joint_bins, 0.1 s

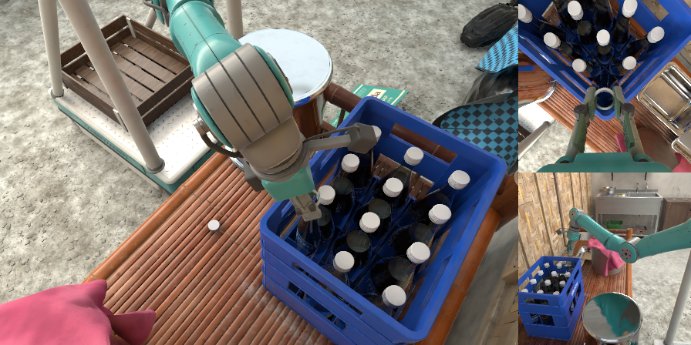R joints 33 52 59 21 -106 109, 995 -359 423, 25 24 -94, 71 -71 0, 25. Camera 1089 -578 867, -34 41 -85, 79 62 -2

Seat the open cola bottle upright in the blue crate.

124 127 123 115 131 127 51
